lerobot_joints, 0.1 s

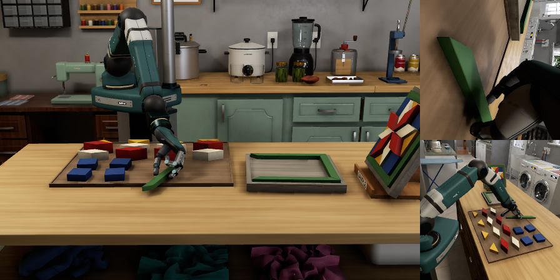R joints -56 53 89 -15 -60, 471 579 26, 69 9 -72, -18 98 -5, 21, tips 15 22 125, 15 72 126, 6 43 74. Torso joints 653. Base. Camera 1498 1450 506, -79 -55 -27, -57 82 -1
{"j1.pos": -56.4, "j2.pos": 53.3, "j3.pos": 88.7, "j4.pos": -14.7, "j5.pos": -60.4, "grip.pos": 22, "thumb_x.pos": 15.1, "thumb_y.pos": 21.5, "thumb_z.pos": 124.8, "index_x.pos": 15.5, "index_y.pos": 71.6, "index_z.pos": 125.6, "middle_x.pos": 5.9, "middle_y.pos": 43.4, "middle_z.pos": 74.1, "t1.pos": 652.6, "forward.pos": 0.0, "left.pos": 0.0, "turn_left.pos": 0.0}

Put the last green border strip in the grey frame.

{"j1.pos": -56.4, "j2.pos": 53.2, "j3.pos": 88.7, "j4.pos": -14.7, "j5.pos": -60.3, "grip.pos": 20, "thumb_x.pos": 15.1, "thumb_y.pos": 25.4, "thumb_z.pos": 124.8, "index_x.pos": 15.4, "index_y.pos": 69.1, "index_z.pos": 125.6, "middle_x.pos": 5.7, "middle_y.pos": 43.6, "middle_z.pos": 73.8, "t1.pos": 652.7, "forward.pos": 0.0, "left.pos": 0.0, "turn_left.pos": 0.0}
